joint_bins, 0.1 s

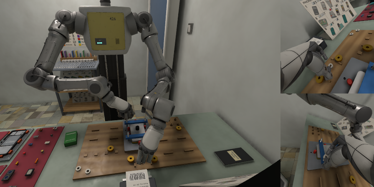R joints 37 27 -71 110 36 -52 28, 467 82 86, -15 14 -98, 50 87 5, 3, tips 17 37 122, 19 66 124, 7 48 71, -11 46 63. L joints 28 22 -31 80 42 -52 3, 691 134 38, -4 -20 -98, -87 49 -6, 15, tips 16 -29 122, 18 -73 123, 6 -47 80, -11 -44 71. Torso joints 841. Base. Camera 1088 63 544, -88 14 -45, 15 99 1

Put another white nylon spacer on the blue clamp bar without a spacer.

128 128 128 128 128 128 128 0 128 128 128 128 128 128 128 128 128 128 128 128 128 127 127 124 129 131 126 38 128 128 128 128 128 128 128 128 128 128 128 128 128 128 128 128
